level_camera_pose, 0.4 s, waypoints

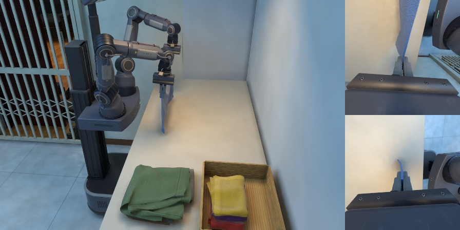R -66 723 1389, -11 99 -9, -99 -10 10, 3. L -22 699 1807, -11 99 1, -99 -11 10, 3. Base. Camera 973, -1 52 85, 100 1 0
R484681597489599491401490510003 L494675702489599501401489510003 B500500500

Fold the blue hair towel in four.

R493685596485598491402486510000 L504679701485599502402485510000
